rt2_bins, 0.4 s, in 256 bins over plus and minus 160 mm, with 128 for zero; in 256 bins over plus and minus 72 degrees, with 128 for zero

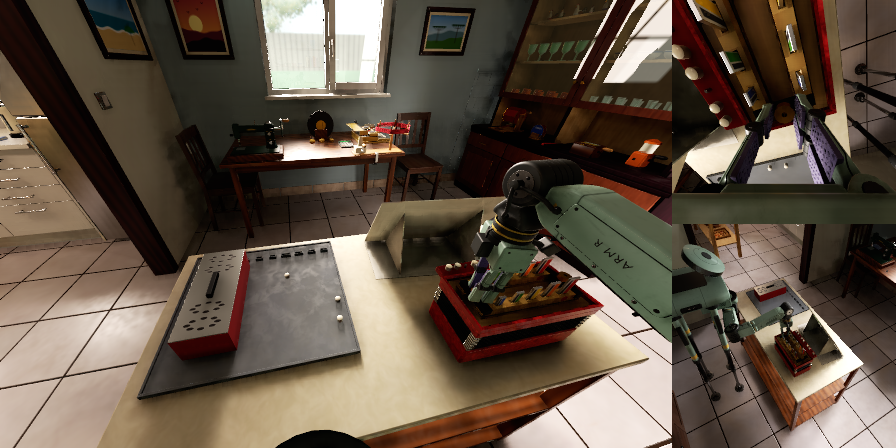R 514 -358 180, 0 0 -100, -97 26 0, 26. Base. Camera 243 -12 572, 81 -11 -58, -13 -99 0

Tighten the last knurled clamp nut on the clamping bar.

0 128 128 128 128 128 60 214 128 128 128
